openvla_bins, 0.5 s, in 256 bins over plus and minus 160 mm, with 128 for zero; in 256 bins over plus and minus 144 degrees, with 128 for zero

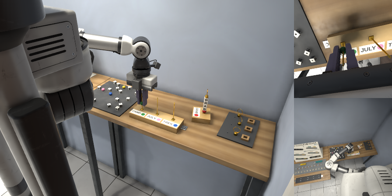R -19 15 866, 1 86 52, 86 26 -44, 14. Base. Camera 1323, -1 -85 -52

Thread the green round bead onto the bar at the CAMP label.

128 137 133 128 128 128 60 128 128 128
